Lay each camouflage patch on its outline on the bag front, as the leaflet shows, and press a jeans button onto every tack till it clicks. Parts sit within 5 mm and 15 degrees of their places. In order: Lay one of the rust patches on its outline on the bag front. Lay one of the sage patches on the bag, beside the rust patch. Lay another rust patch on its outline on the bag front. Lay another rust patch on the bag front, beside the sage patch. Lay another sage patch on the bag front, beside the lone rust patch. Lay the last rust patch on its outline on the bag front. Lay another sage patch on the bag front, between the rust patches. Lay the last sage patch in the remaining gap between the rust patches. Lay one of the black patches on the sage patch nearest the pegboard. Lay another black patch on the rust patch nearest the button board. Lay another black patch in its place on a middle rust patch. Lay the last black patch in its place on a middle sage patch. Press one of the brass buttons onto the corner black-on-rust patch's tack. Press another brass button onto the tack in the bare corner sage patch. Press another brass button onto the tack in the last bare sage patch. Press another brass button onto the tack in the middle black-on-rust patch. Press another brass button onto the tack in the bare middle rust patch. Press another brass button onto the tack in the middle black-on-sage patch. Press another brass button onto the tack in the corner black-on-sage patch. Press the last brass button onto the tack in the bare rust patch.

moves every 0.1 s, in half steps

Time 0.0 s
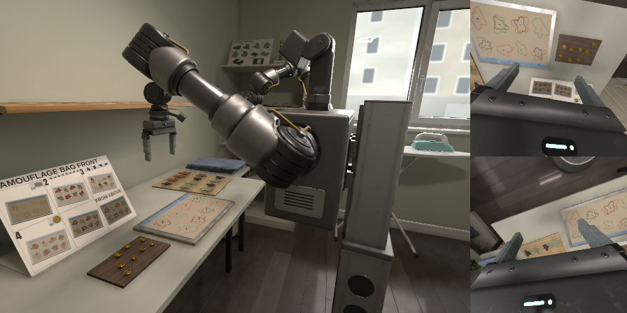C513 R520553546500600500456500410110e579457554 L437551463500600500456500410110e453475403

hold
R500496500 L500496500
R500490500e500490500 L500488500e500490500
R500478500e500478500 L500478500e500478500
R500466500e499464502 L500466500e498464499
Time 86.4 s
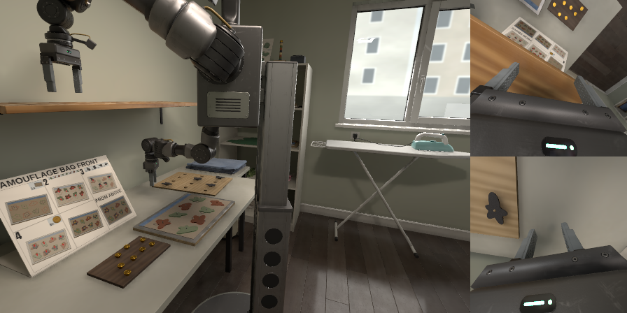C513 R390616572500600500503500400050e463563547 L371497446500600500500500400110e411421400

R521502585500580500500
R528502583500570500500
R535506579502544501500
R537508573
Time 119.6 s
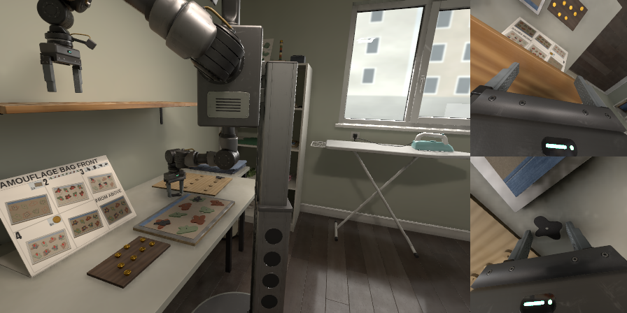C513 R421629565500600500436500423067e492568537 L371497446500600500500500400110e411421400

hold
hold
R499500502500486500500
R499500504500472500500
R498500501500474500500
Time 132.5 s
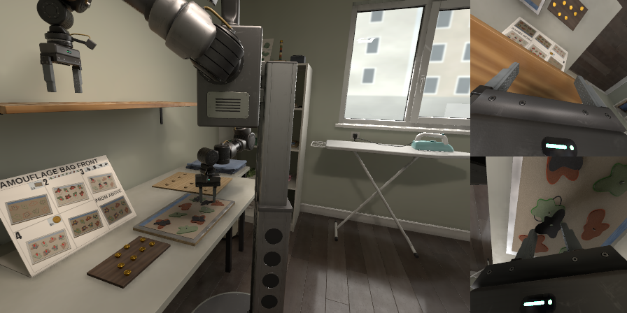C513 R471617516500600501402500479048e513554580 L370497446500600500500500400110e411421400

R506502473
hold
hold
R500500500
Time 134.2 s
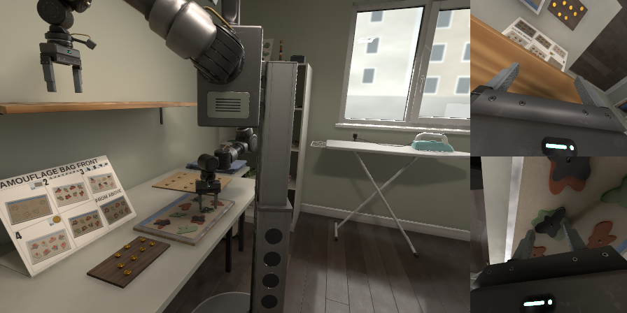C513 R472623514500600500402500479058e516556575 L371497446500600500500500400110e411421400

hold
R500498500
R500486500
R497470503500500500474
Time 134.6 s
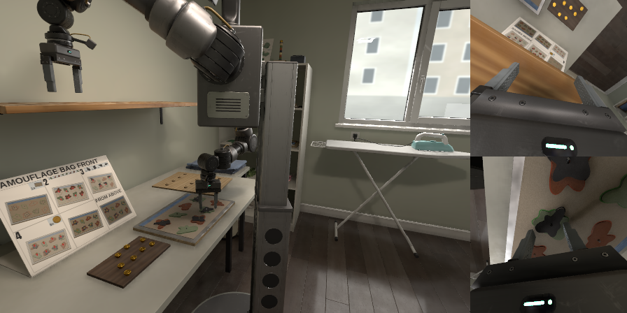C513 R472622514500600500402500479050e515556576 L371497446500600500500500400110e411421400

R484452512
R467444528
R440456547e518504480
R421478563e524514453
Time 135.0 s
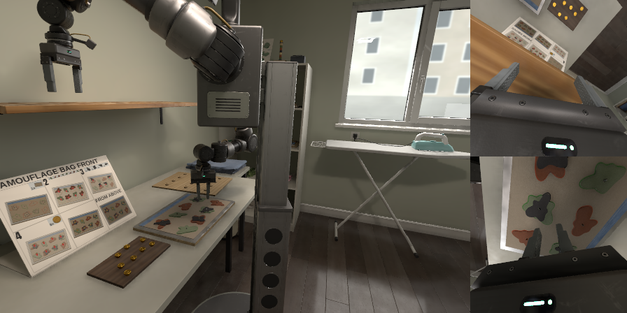C513 R464613520500600500402500479030e515555577 L371497446500600500500500400110e411421400

R410496574e515524436
R406502579
R404502580
R404502580
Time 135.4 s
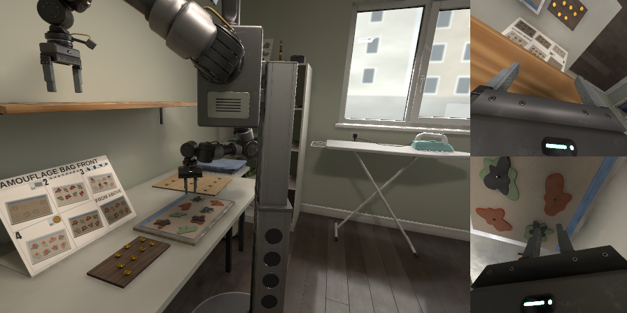C513 R446613534500600499402500479030e516560564 L371497446500600500500500400110e411421400

R402502580
R404502578
R404500578
R404500578
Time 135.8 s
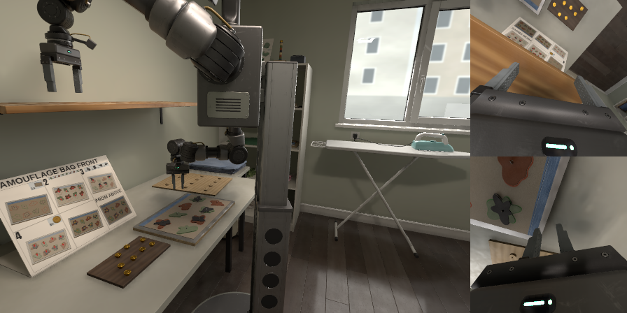C513 R428613550500600500402500479030e502565556 L371497446500600500500500400110e411421400

R404500578
R404500578
R406500579
R407498575
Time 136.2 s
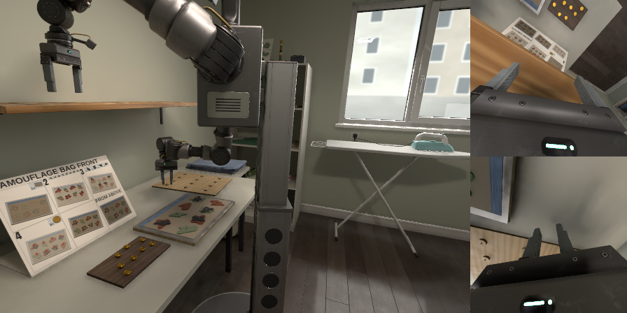C513 R409613565500600500402500479030e484566553 L371497446500600500500500400110e411421400

R418498568
R429498558
R448500543
R467500526
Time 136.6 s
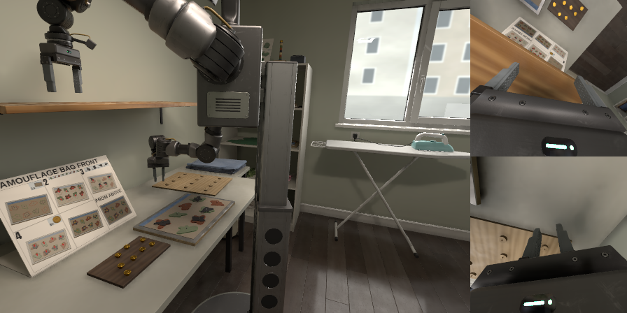C513 R396613575500600500402500479030e468564552 L370497446500600500500500400110e411421400

R486500513
hold
R500498500
hold
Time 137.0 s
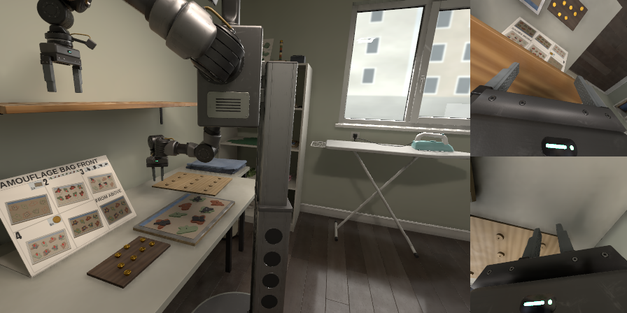C513 R395613576500600500402500479030e465563552 L371497446500600500500500400110e411421400

hold
B497500498
B490500490
B479500479
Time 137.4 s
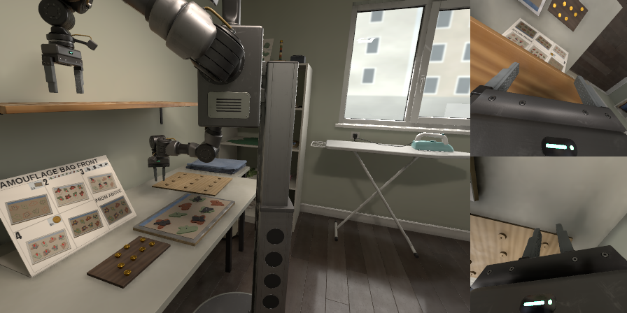C513 R399613577500600500402501480030e468563553 L372498448501600500498500400110e412421400

R506498502 L508496502 B467501468
R510496503 B456502458
L513494506 B447502450
R508498502 B441503445
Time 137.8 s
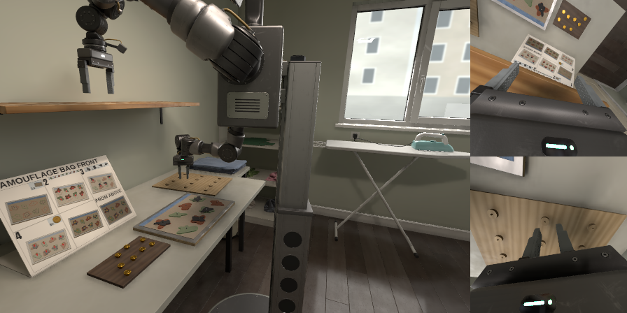C513 R434613589500600500400500493030e495563556 L391497465500600500486500401110e422421411

B436504440
R502498501500502500500 B433504438
B432504439
R501498498 B434504439
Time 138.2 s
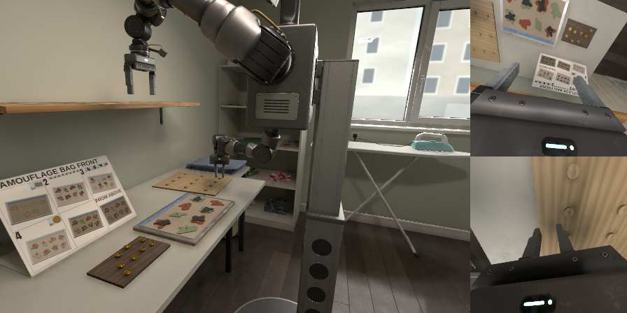C513 R485613599500600500401500512030e538563554 L420497484500600500467500405110e441421425

B437504441
B442503448
B451502457
R494500498 B460502464
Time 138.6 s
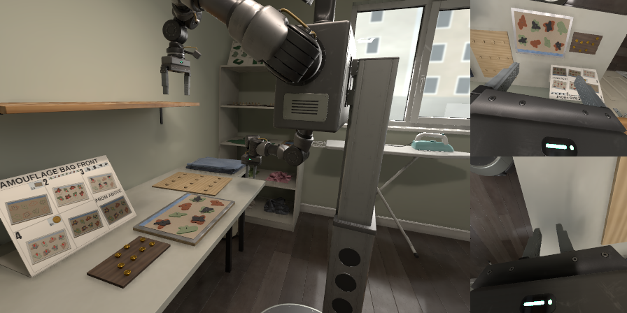C513 R528613599500600500404500527030e576563546 L447497495499600500454499411110e459421435

B470501472
B481501484
R494502500 L492502500
B499500503
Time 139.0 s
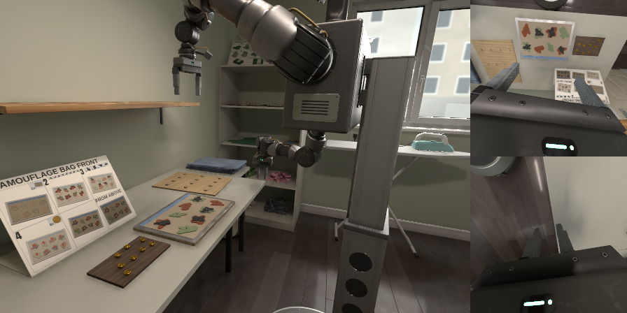C513 R540613597500600500405500531030e589563542 L454497497500600500450500413110e466421437

B501500512
B500500519
R501498498500498500500 B500500527
R501496498 L506498495 B500500535
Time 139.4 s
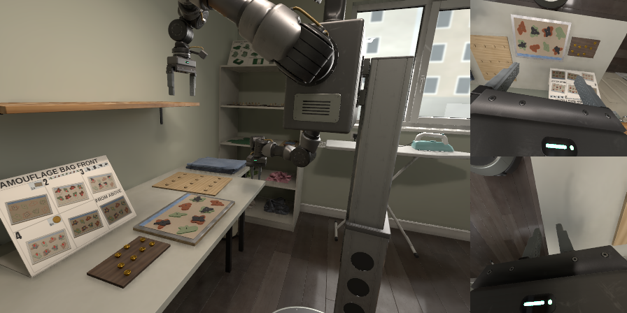C513 R530613594500600500403500524030e584563542 L451497489500600500456500410110e467421430

B500500543
R496500499 L497502497 B500500549
B501500556
B500500562
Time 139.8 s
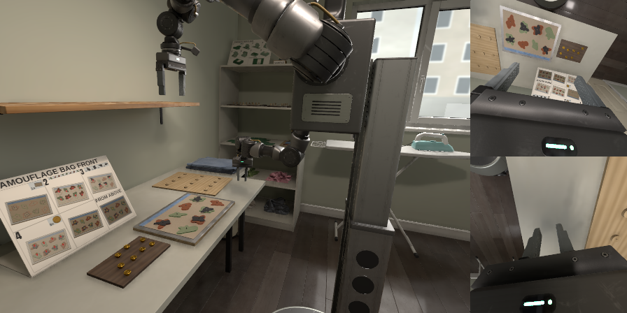C513 R508613584500600500400500509030e570563541 L446497468500600500470500405110e470421414

L501498498 B500500567
R501498498 B500500571
R501498498 L503498497 B500500577
B500500579
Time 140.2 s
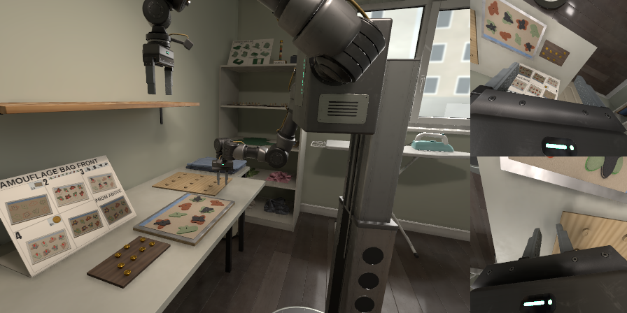C513 R481613564500600500401500487030e552563536 L446497437500600500491500400110e480421390

B500500582
B500500584
B500500584
B500500586
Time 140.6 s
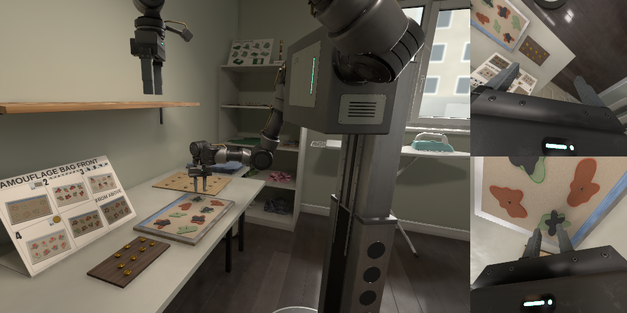C513 R456613535500600500407500463030e532563525 L453497403500600500516500401110e498421367

B500500586
B500501583
B500501582
B500501580
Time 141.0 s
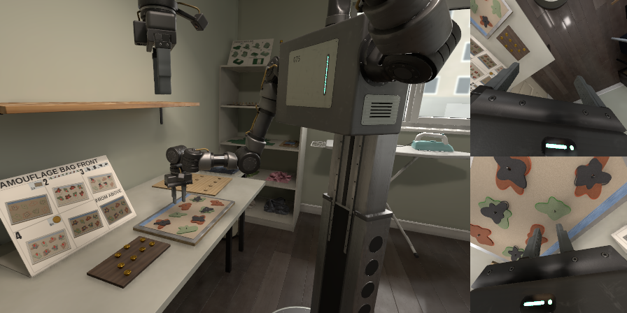C513 R439613501500600500419500442030e515563510 L469497372500600500540500408110e521421348

B500501577
B500501572
B499501569
B499501563
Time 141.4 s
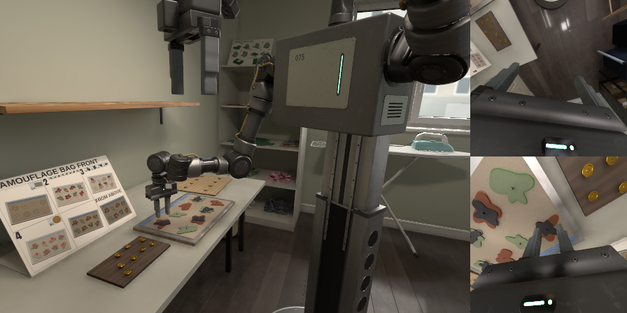C513 R432613469500600500433500426030e503563493 L487497350500600500558500418110e545421336

B500501557
L499498502 B500501551
R499500502 L498500501 B500501544
B500501536
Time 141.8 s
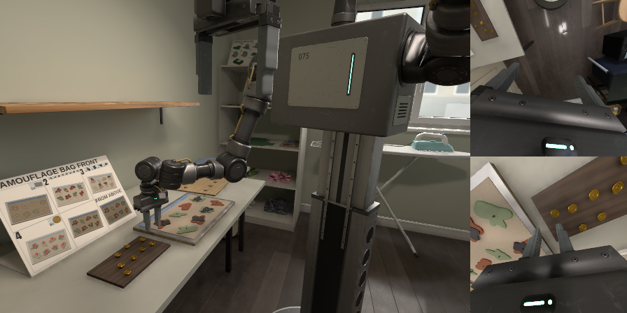C513 R431613447500600500444500417030e498563480 L503497337500600500569500428110e563421332

B500501529
B499501520
R499500502 L499498504 B499501513
R501500504 L497498503
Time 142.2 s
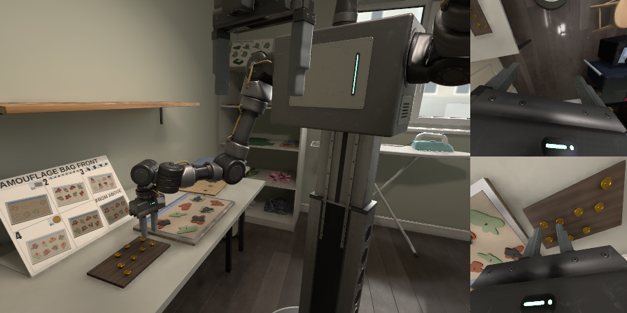C513 R431613439500600500449500414030e496563475 L509497333500600500573500432110e571421331

hold
hold
hold
hold
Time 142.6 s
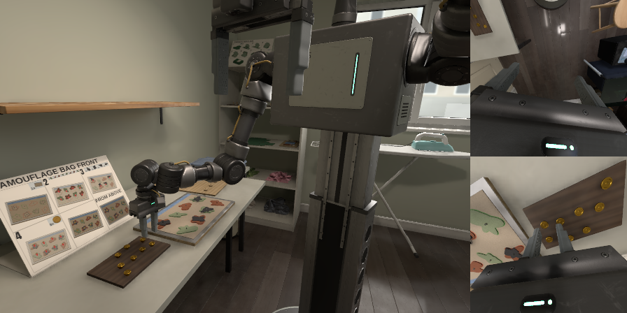C513 R431613440500600500449500414030e496563475 L509497333500600500573500432110e571421331

hold
R500504506 B500500500
R500508515500502500500
R501520519
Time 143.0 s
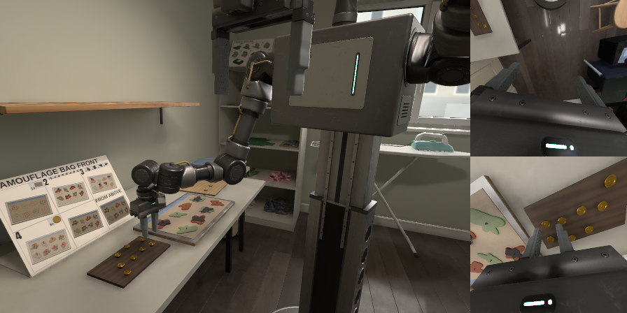C513 R431614441500600500448500414030e497563475 L509497333500600500573500432110e571421331

R499526516500502500500
R501524511
R500516506
R499508504
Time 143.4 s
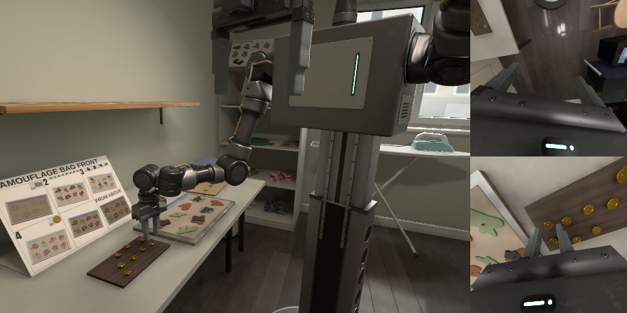C513 R431618443500600500448500415030e499564474 L509497333500600500573500432110e571421331

R499504502
hold
hold
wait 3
R500516500
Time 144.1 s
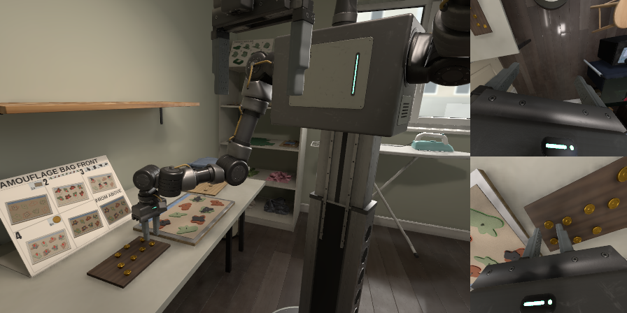C513 R431618443500600500448500415030e499564474 L509497333500600500573500432110e571421331

R502532499
R502540499
R500534500
R500520500
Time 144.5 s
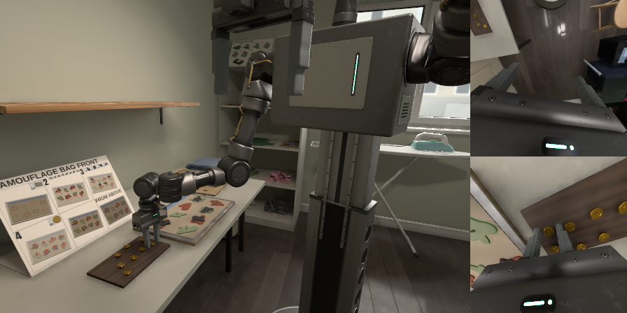C513 R431626443500600500448500415030e501564470 L509497333500600500573500432110e571421331

R500508500
hold
R500500500500500500470
hold
